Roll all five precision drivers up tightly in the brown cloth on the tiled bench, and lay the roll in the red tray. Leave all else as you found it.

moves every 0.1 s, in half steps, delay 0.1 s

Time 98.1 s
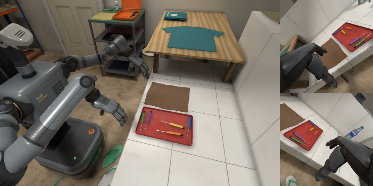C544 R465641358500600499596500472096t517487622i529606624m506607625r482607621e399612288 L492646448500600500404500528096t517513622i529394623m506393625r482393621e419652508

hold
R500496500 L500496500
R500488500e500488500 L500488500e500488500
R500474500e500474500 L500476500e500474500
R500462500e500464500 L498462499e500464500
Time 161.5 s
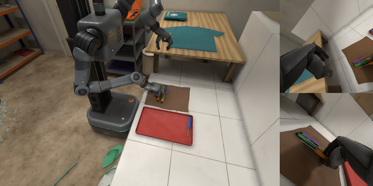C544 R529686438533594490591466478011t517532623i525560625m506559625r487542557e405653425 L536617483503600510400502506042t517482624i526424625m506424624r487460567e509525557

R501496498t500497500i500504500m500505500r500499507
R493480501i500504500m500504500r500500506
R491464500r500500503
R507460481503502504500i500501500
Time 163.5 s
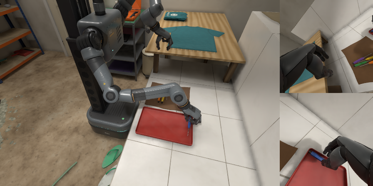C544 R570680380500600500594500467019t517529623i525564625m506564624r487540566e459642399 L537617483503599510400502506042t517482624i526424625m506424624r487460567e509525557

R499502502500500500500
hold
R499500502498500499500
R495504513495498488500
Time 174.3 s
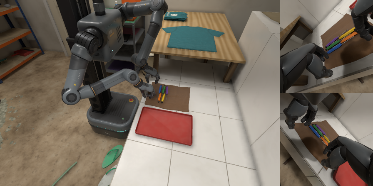C544 R508681433500600500600500507019t517529624i525565625m506564625r487540567e402640395 L519681472503599510400502507042t517482624i526424625m506424624r487460567e526561506

hold
hold
L500500500
R500510500t500495500i500505500m500505500 L503510499
R503528499t500489500i501511500m500511500 L507528499
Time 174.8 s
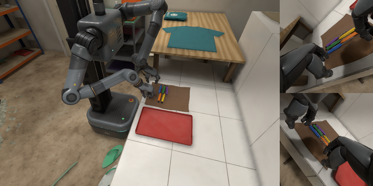C544 R508681433500600500600500507021t517528624i525565625m506565625r487540567e402640395 L520681472503599510400502507042t517482624i526424625m506424624r487460567e526562506

R503536499t500489500m500511500 L508538497499502502500
R503532499m500507500 L505534498
R500524500 L502522501
R497516501i500501500 L499512502
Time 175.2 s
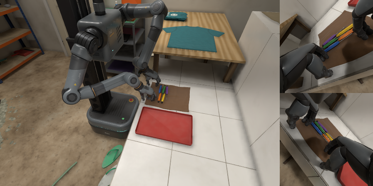C544 R509687433501600500600499507040t517518624i526574625m506575624r487540567e402641396 L521688471503599510400502508042t517482624i526424624m506424624r487460567e527567505

R497512501499498502500i500502500 L499508502
R498510499
Ri500502500
hold
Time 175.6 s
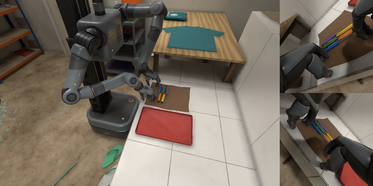C544 R509687433501600500600499508041t517518623i526575624m506576624r487540567e402641396 L521688471503600509400502508042t517482624i526424624m506424624r487460567e527567505

Rt500498500 L499506502t501501500
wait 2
R500508500t500504500i500497500m500496500 L502506501t500495500i500504500m500504500
R504508500i500496500 L506506501
R509506500m500495500 L509504500m500504500
R509506500t500504500i500497500m500496500 L511504501t501495500i500504500m500504500
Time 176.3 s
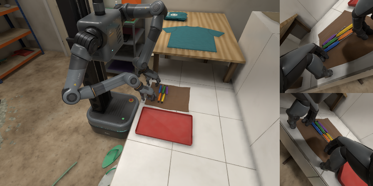C544 R509687433500600500600500508037t517520623i526573624m506573624r487540567e403641396 L521688471503600509400502508037t516480624i526426624m506428624r487460567e527567505

R509506500t500504500i500497500m500496500 L512504499t501495500i500504500m500504500
R509506500t500504500i500497500m500496500 L513504500t501495500i500504501m500504501
R512506499t500505500i500497501m500496501 L513504500t500495500i500503501m500504501
R512506499t500505500i500498501m500496501 L513504500t500494499i500504500m500505500
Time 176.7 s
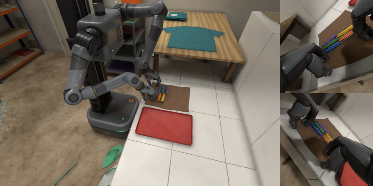C544 R511688433500600500600500508030t517521624i525568624m506567624r487540567e405642396 L523688471502600510400502508027t517477624i525433624m506432625r487460567e527566506

R511506501t500506500i500497501m500496500 L511506501t500494499i500504500m500506499
R509506500t500505500i500497500m500495500 L511504501i500504501m500506500
R507506499t500506500i500496500m500495500 L509504500t501496500i500503501m500505500
Rt500506499i500496500m500495500 Lt500497500i500504500m500505500
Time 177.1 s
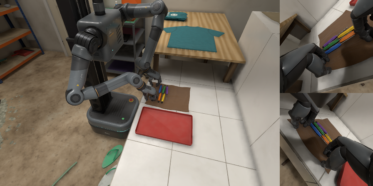C544 R513687433500600500600500508020t516525624i525562624m506561624r487540567e407643396 L525688471503600510400502508015t517471623i525440624m506439625r487460567e528566506

R503506499t500507499m500495500 L504506502t500497500i500504500m500506499
Rt501507499i500496500m500495500 Lt500496500i500504500m500505500
Ri500496500m500495500 Lt500496500i500504500m500505500
R500506500t500504500i500496500m500495500 L499504502t500495500i500504500m500505500
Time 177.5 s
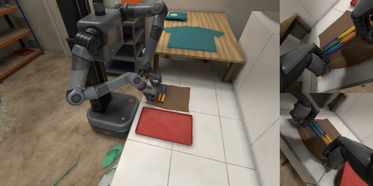C544 R514687433500600500600500508007t517532623i524557624m506555625r487540567e407643396 L526688471503600509400502508006t517468624i524445624m506446625r487460567e528566507

R498508499t500503500i500496500m500495500 Lt500495500i500504500m500505500
Rt500504500i500496500m500495500 Lt500495500i500504500m500505500
Rt500505500i500496500m500499500 Lt500494500i500504500
Rt500505500i500496500m500501500 Lt500493499i500504499
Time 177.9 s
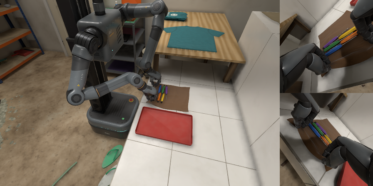C544 R514687434500600500600500508001t517534624i524553624m506550625r487540567e407643396 L526688471503600510400502508000t517465624i524449625m506450626r487460567e528566507

Rt500506500i500496500 Lt501490497m500506497r500500499
Rt500507500i500496499 Lt503475490i499512495m500513492r500500497
Rt500508499 Lt505463482i498519491m500519488
Rt501511497i499494498m500495498 Lt505460479i498521490m500519488r500500497
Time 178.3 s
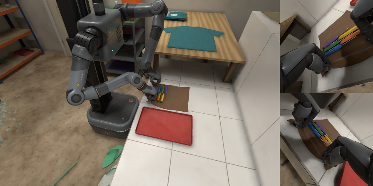C544 R514687434500600500600500508000t517537625i524552625m506552625r487540567e407643396 L526688471502600510400502508000t517464624i524449625m506452624r487460565e528566507

Rt503525489i499486494m500488494r500500498 Lr500500497
Rt505538480i498478490m500482489r500500497 Lm500516489r500500497
Rt506541478i498477489m500482489 Lr500500497
Rt506540478r500500497 Lr500500497
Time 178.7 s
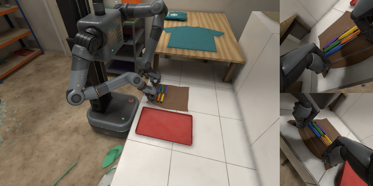C544 R514687434500600500600500508000t517538624i524551625m506550624r487540564e407643396 L526688471503600510400502508000t517463624i524450625m506454624r487460562e528566506

Rr500500497
Lr500499497
Rr500500497 Li498522489
Lt506461479
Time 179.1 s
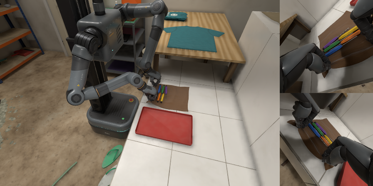C544 R514687434500600500600500508000t517538624i524551625m506549624r487540561e407643396 L526688471503600510400502508000t517462624i524449625m506454624r487459558e528566506

Rr500501497 Lr500499499
hold
Rr500501498 Lr500498499
Rr500501498
hold
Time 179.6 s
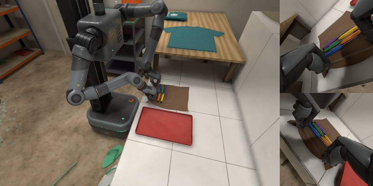C544 R514687434500600500600500508000t517538624i524551625m506549624r487542556e407643396 L526688471503600510400502508000t517462624i524449625m506454624r486457556e528566506

Rr500501499
hold
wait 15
R507492495503502508500 L507490499504498506500
R514476494505504516500 L514474498506498514500
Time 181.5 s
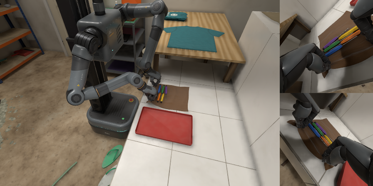C544 R514687434499600500600501508000t517538624i524551625m506549624r486543556e408643396 L526687471502599510400501508000t517462624i524449625m506454624r486457556e528565507

R527466491507502522500 L523468494508498520500
R532466490506500523500 L529470492509500522500
R538472488506500523500 L534474491506500523500
R540480487506500523500 L539480489506500523500
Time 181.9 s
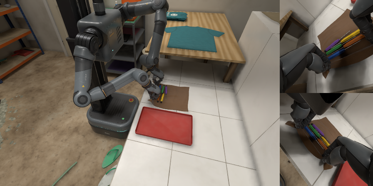C544 R520681432482598505598518507000t517538624i524551625m506549624r486543556e423645393 L531681469486598515401484506000t517461624i524449625m506455624r486457556e530560516

R543488486507500522500 L542486488505500521500
R543492486506500519500 L542492488504500518500
R543496486504500513500 L541498490504500513500
R543500486503500508500 L541502490502500510500
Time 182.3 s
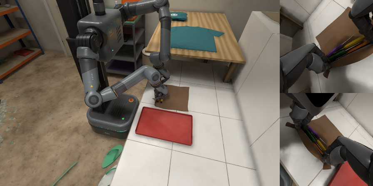C544 R527679430469595509595530508000t517538624i524551625m506549624r486543556e438644392 L538679468474595519404472505000t517461623i524449625m506455624r486457556e532563522

R541506485 L539504489
R540508487 L539506489
R540510487498500495500 L537508490500500496500
R539510486497500489500 L537510490497500492500
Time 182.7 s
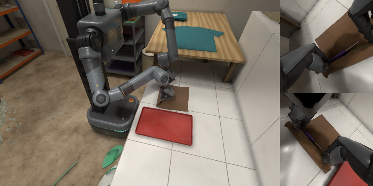C544 R536680427467594510594533508000t517538624i524551625m506549624r486543556e446643393 L547680465471594519405469505000t516460623i524448625m506458622r486457556e533566522

R536510487495500488500 L534510491497500489500m500510493
R531508489495500488500 L529508492497500489500
R520506492497500492500 L518506496497500492500
L507502499
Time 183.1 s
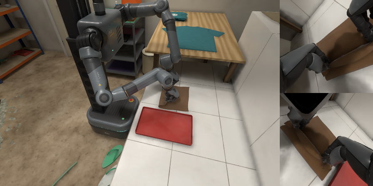C544 R544682425473596507596526508000t517538624i524551625m506549624r486543556e448643393 L553682463477596517403476506000t516459623i524448625m506460621r486457556e533568520

hold
hold
hold
Lt506465481
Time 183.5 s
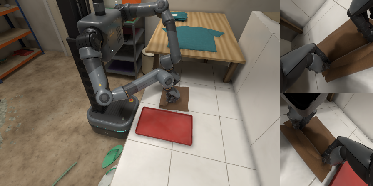C544 R544682425474596507596525508000t517538624i524551625m506549624r486543556e448643393 L554682463478596517403477506000t516459623i524448625m506460621r486457556e533568520

R503502499t505534483i499483492m500488492r500500501 L504500502t505471485i498518491m500505495r500501501
R504502500t502511494i500501499m500504498r500499505 L506500501t502492495i500499499m500487501r500501505
R507500499t500486500i502517501m500517500r500498508 L509502500t501515500i502484500m500473504r500503507
R509500500t500478500i502521500m500522501r500500507 L509502500t500525501i502480500m500470505r500501506
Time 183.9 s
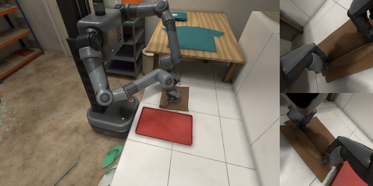C544 R546682425474596507596525508000t517539622i524556625m506555623r487541561e449643394 L555682463478596517403477506000t518459621i524442626m506450621r487458561e533568520

R508502502t500475500i502519499m500523501r500499505 L509500500t499528502i502482499m500479503r500501505
R508502502t500487500i501512499m500513501r500499503 L507500499t500514501i501488499m500487500r500500504
R508500502t500496500r500499502 L507500499t500504500i500495499
R508500502 L508500497
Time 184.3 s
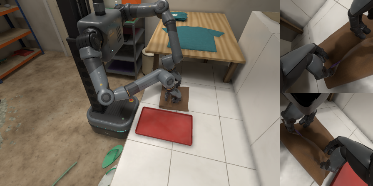C544 R547683425474596507596525508043t517517623i526575625m506576625r487540566e451643394 L557683463478596517403477506042t517484624i526425625m506426624r487459566e533569521

R509502500t500501500 L510500498t500499500
R509500500 L509500500
R506500501 L506500501
R504500500500500496500 L505500498499500497500
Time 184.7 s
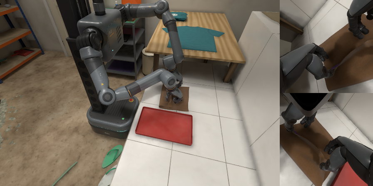C544 R549683425474596507596525508043t517517623i526576625m506577625r487541566e452643394 L559683463478596517403477506042t517483623i526424624m506424624r487459566e534570521

R508500493495500484500 L514500491497500485500
R514498487491500473500 L521500486493500474500
R518502487491500470500 L526504484491502470500
R523508487491500473500 L530508486491502473500e487496464
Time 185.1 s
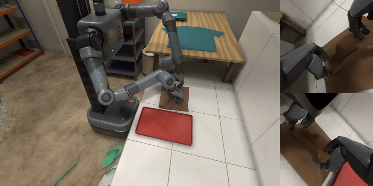C544 R552683423488599503599512507043t517517623i526576625m506577625r487541566e448644394 L563683461490599514401489506042t517483624i526424624m506424624r487459566e532569516

R531510489494500481500 L532512490494500481500e491506470
R533510488497500487500 L533510488497500487500e494512481
R537506490499500493500 L535506489498500495500e499516493
R537500490 L538498488499500497500e503516504
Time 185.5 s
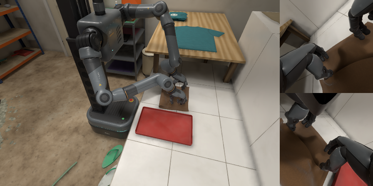C544 R559685421500600500600500507043t517517623i526576625m506577625r487541566e449644395 L570685458503599511400502507042t517483624i526424624m506424624r487459566e531571512

R542486488 L542488488e504512506
R546476485 L545478487
R546476485 L546476485
R540482487 L540482487
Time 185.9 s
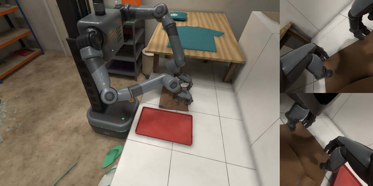C544 R568682418501600500600499507043t517517623i526576625m506577625r487541566e458641396 L579682456503599511400503507042t517483624i526424624m506424624r487459566e531573513

R524490492 L526490493
hold
R500498500
hold
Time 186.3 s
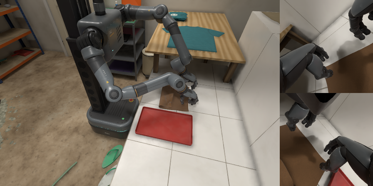C544 R573680417500600500600500507043t517517623i526576625m506577625r487541566e461640396 L584680454503599510400502507042t517483624i526424624m506424624r487459566e532574513

R500504500 L500504500
R502520501 L500520500
R503538499 L500538500
R503540499 L500542500
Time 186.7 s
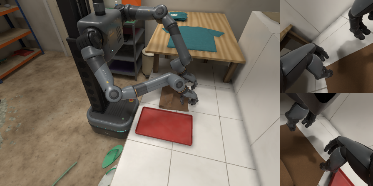C544 R573683417501600500600499507043t517517623i526576625m506577625r487541566e461640397 L584683454503599510400503507042t517483624i526424624m506424624r487459566e531577512

R501530498 L500532500
R500518500 L500518500
R499510502 L499510502
R499508502
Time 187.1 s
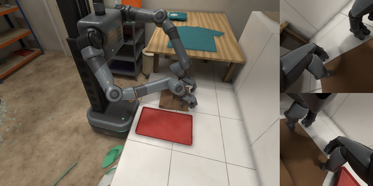C544 R573688417501600500600499507043t517517623i526576625m506577625r487541566e461641398 L584688454503599510400503507042t516483623i526424624m506424624r487459566e531580511

R500510500 L499508502
hold
hold
R498510499t500502501i500497500m500497500 L500508500500500500500t500498500i500502500m500502500
R494510499t500504500i500495500m500494500 L496508500t500496500i500504500m500504500
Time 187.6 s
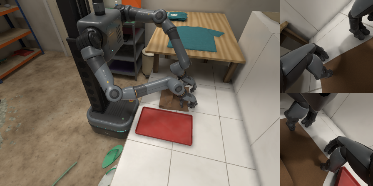C544 R573688417501600500600499507042t516517623i526576625m506576625r487541566e461641398 L584688454503599510400502507041t516482623i526424624m506424624r487459566e531580511

R491510500t500505500 L492508503m500504500
R489510499t501505500i500495500m500494500 L490508502t501496500i500504500m500504500
R489508499t501504500i500495500m500494500 L490508502t501497500i500504500m500504500
R488508498t501503500i500495500m500494500 L488508501t500497500m500504500
